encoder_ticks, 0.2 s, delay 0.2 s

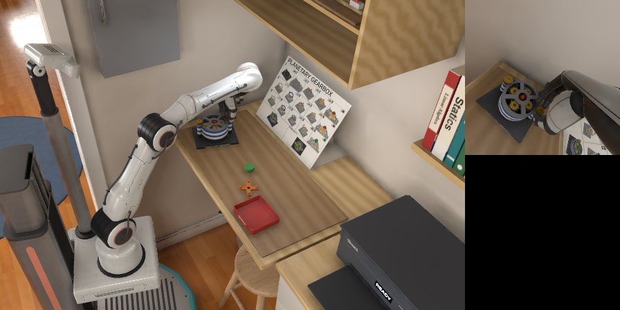R joints -30 31 60 8 92 -103, 558 446 108, 1 0 -100, -20 98 0, 24, tips 22 42 176, 34 88 178, 9 86 178, -14 61 79, -32 60 72. Torso joints 269. Base. Camera 215 -1037 1245, 18 73 -67, 97 -23 1
1702,2402,2733,2139,3097,873,24,22,42,176,34,88,178,9,86,178,-14,61,79,-32,60,72,269,0,0,2048

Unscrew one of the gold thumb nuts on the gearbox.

1707,2446,2666,2130,3099,920,21,22,45,176,34,88,178,9,86,178,-15,61,79,-32,60,72,269,0,0,2048
